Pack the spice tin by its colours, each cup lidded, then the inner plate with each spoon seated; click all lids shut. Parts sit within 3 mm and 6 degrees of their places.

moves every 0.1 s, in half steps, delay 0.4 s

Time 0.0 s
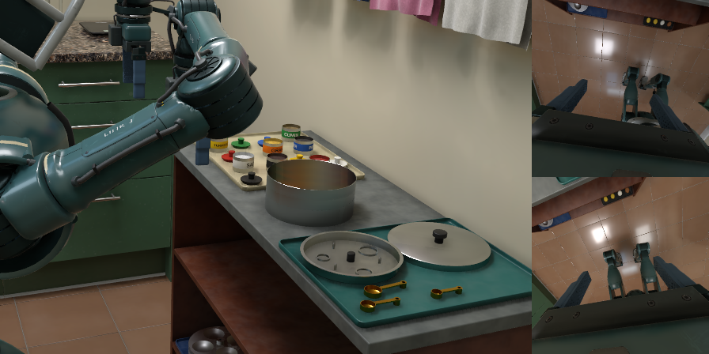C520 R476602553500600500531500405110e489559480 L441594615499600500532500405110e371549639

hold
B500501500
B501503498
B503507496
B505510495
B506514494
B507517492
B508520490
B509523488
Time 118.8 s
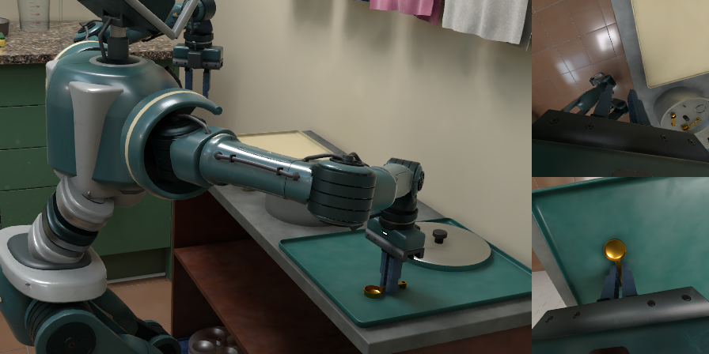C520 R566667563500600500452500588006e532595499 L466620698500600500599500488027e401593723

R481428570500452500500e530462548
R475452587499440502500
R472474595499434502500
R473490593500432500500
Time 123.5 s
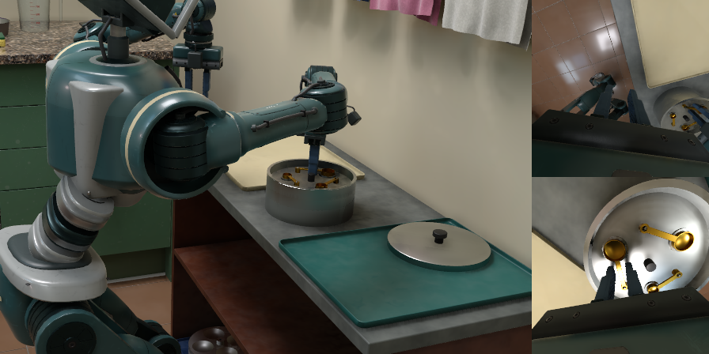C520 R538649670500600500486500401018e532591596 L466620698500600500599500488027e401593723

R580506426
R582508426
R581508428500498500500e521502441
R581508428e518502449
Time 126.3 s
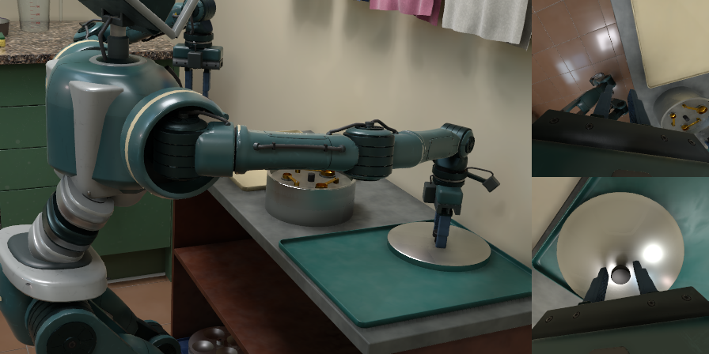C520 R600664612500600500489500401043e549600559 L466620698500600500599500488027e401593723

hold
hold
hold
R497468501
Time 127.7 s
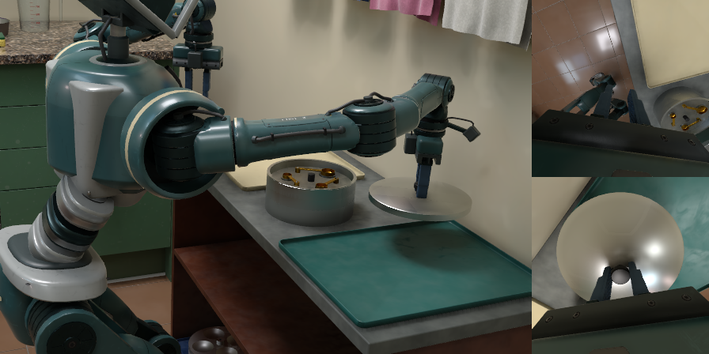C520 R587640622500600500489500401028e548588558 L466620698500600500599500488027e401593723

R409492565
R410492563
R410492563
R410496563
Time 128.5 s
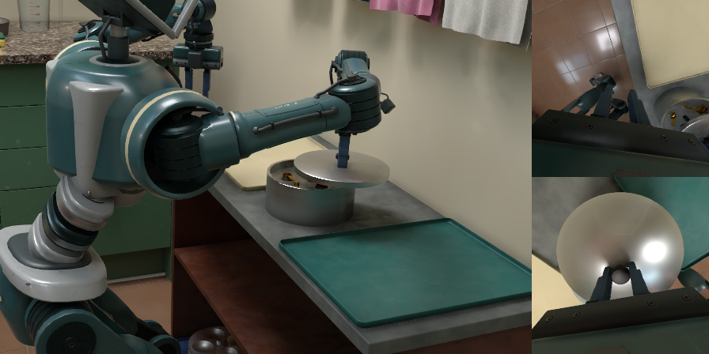C520 R548636650500600500489500401028e543583574 L466620698500600500599500488027e401593723

R494504504
hold
hold
hold
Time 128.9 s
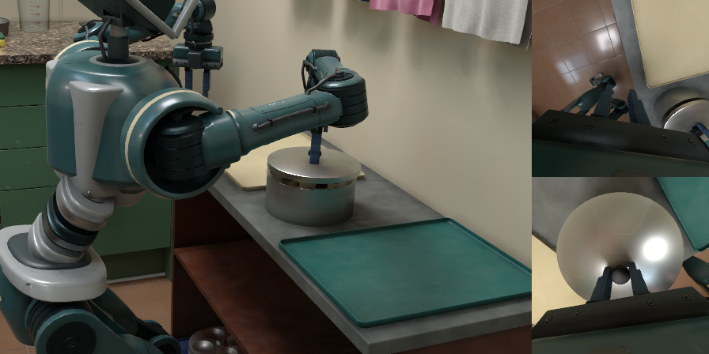C520 R536639659500600500489500401028e539584584 L466620698500600500599500488027e401593723

hold
R501500498
hold
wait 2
R500504500
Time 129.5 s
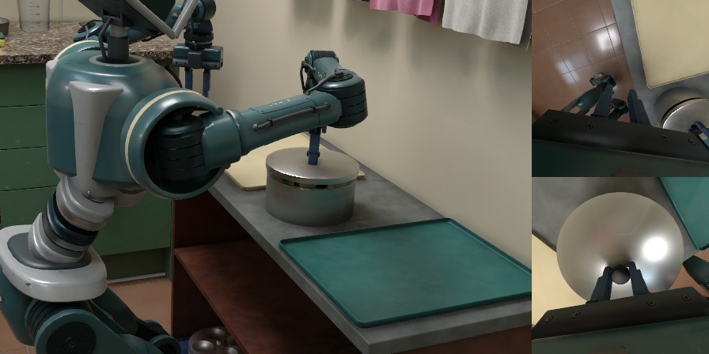C520 R536640659500600500489500401028e539584584 L466620698500600500599500488027e401593723

R500512500
R500518500
R500520500
R498512499
hold
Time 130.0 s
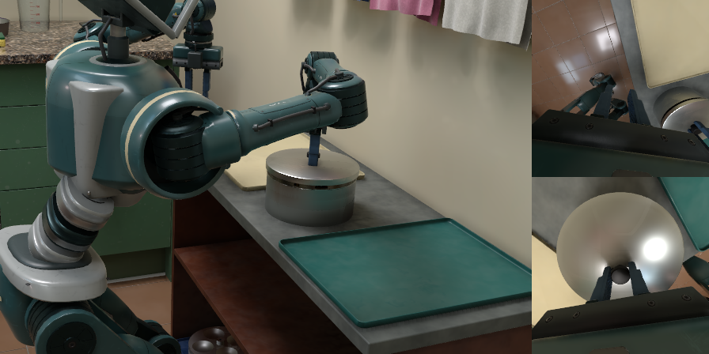C520 R536640659500600500489500401028e539585584 L466620698500600500599500488027e401593723

hold
R500514500
R500530500
R500540500
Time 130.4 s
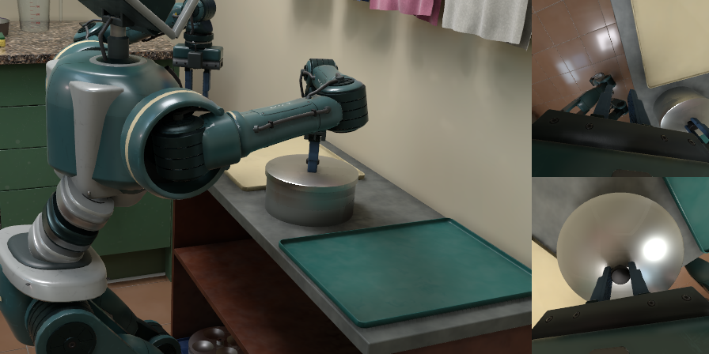C520 R536644659500600500489500401028e539587584 L466620698500600500599500488027e401593723

R500548500
R500552500
R500548500
R500534500
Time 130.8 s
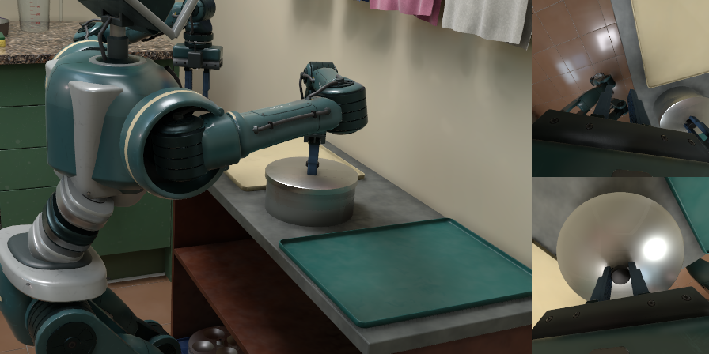C520 R536646659500600500489500401029e539588584 L466620698500600500599500488027e401593723

R500520500
R500504500
R500492500
R499488502
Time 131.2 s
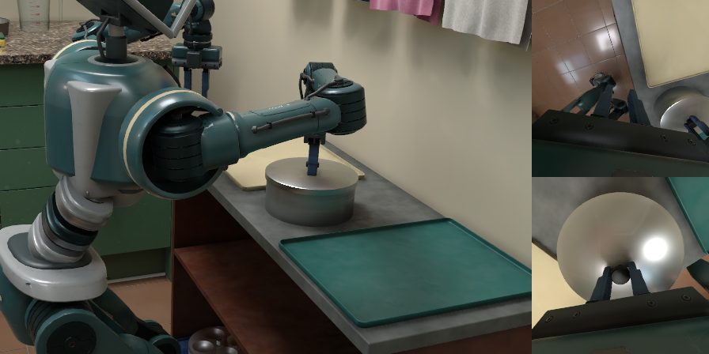C520 R536646659500600500489500401028e539588585 L466620698500600501599500488027e401593723

hold
hold
hold
R500490500500500500515
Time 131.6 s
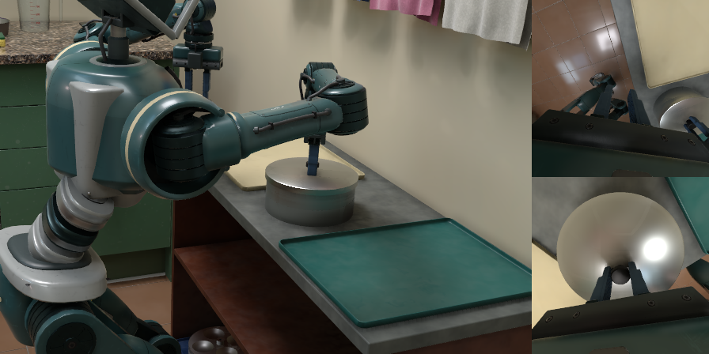C520 R536646659500600500489500401028e540588584 L466620698500600500599500488027e401593723

hold
hold
hold
hold
hold
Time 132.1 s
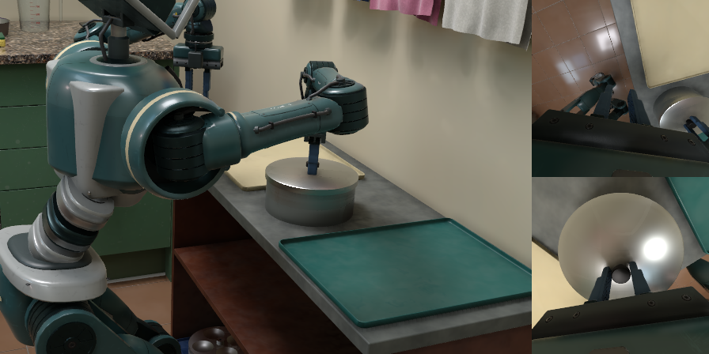C520 R536645659500600500489500401032e539587584 L466620698500600500599500488027e401593723

hold
hold
R500476500
R496448498e494468498
R483428493e494456493
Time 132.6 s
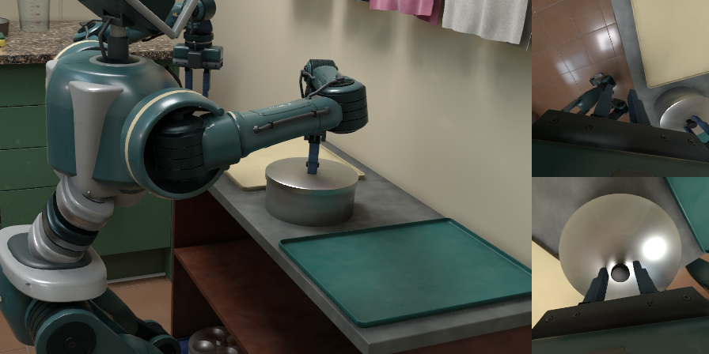C520 R536644659500600500489500401043e539587584 L466620698500600500599500488027e401593723

R465426485
R444440474
R425460466
R416474462
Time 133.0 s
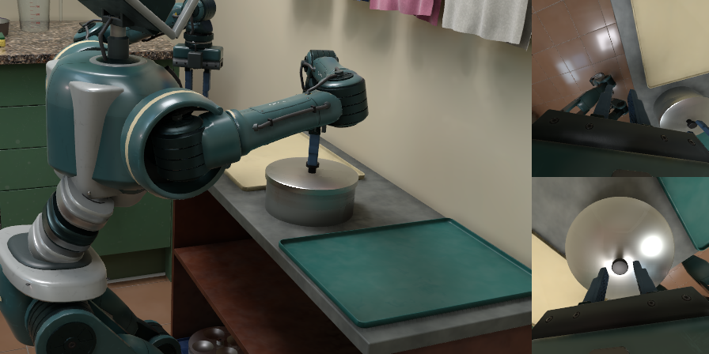C520 R535637658500600500489500401043e539584584 L466620698500600500599500488027e401593723

R414478461
R416480462
R422482464
R438486471e492478499
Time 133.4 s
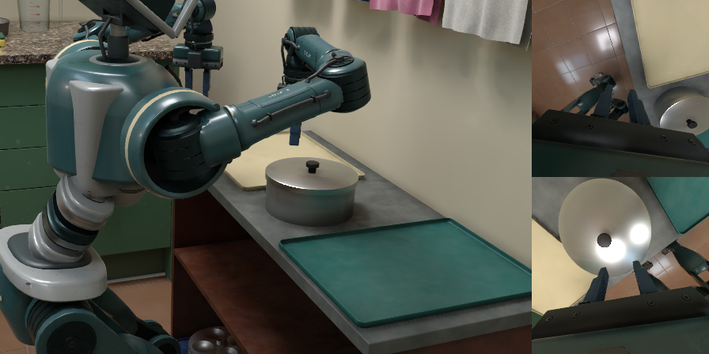C520 R522626653500600500489500401043e539576581 L466620698500600500599500488027e401593723

R454490480e491480501
R476496490
R491498496
hold
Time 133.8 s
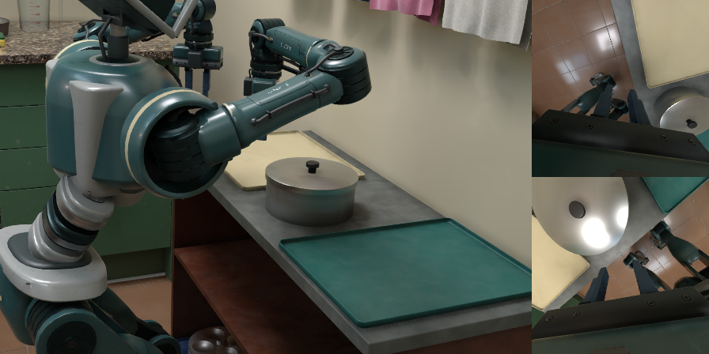C520 R505622645500600500489500401043e538572579 L466620698500600500599500488027e401593723

hold
hold
hold
hold
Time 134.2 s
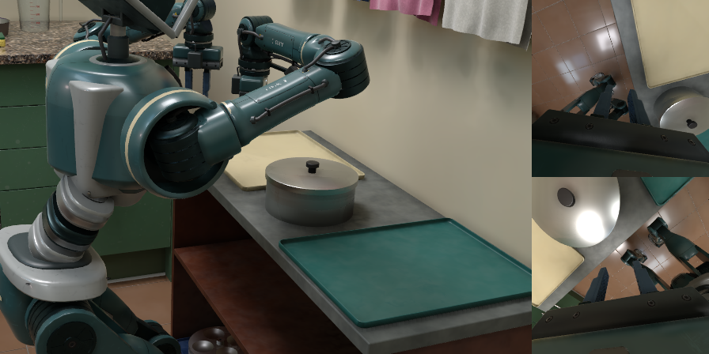C520 R500621643500600500489500401043e537569579 L466620698500600500599500488027e401593723

hold
hold
hold
hold
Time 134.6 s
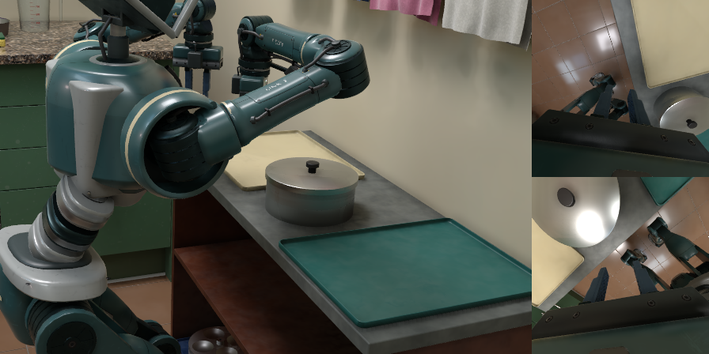C520 R500621643500600500489500401043e537569579 L466620698500600500599500488027e401593723

hold
hold
